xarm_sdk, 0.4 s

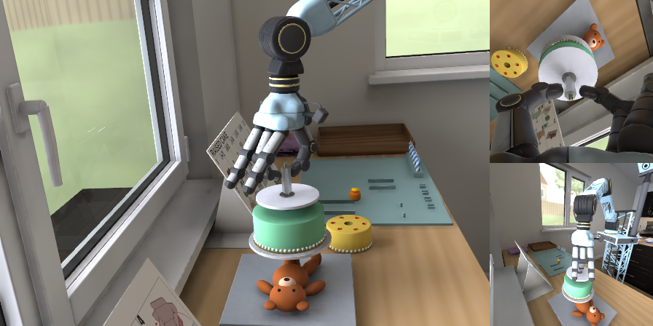R 699 557 1034, 3 7 -100, 31 95 7, 26, tips 0 -26 158, 30 125 157, 0 24 160, -30 119 162. Camera 235 1447 1398, 51 -81 -31, -86 -51 -9
arm.set_servo_cartesian([699.4, 557.2, 1034.3, 175.9, 0.4, 161.8])
arm.set_gripper_position(147)
arm.move_thumb(0.0, -26.0, 157.9)
arm.move_index(30.3, 124.6, 156.8)
arm.move_middle(0.0, 23.7, 159.8)
arm.move_ring(-30.3, 119.5, 161.6)

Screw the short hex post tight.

arm.set_servo_cartesian([698.0, 556.6, 1034.0, 176.6, 0.5, 204.3])
arm.set_gripper_position(146)
arm.move_thumb(0.0, -26.3, 157.7)
arm.move_index(30.3, 124.1, 157.3)
arm.move_middle(0.0, 24.3, 159.9)
arm.move_ring(-30.3, 123.1, 157.8)
